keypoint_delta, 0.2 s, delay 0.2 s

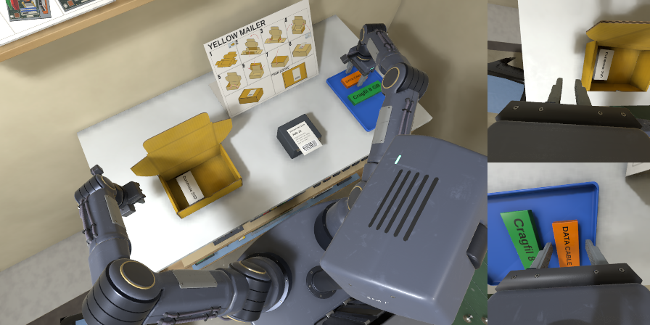R 412 1054 829, 0 100 0, -48 0 88, 65. L -353 906 267, 5 98 19, 86 -14 49, 24. Base. Camera 1078, -3 92 40, 100 3 0

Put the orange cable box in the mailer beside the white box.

R499505500501501500501501499 L500500500 B500500500
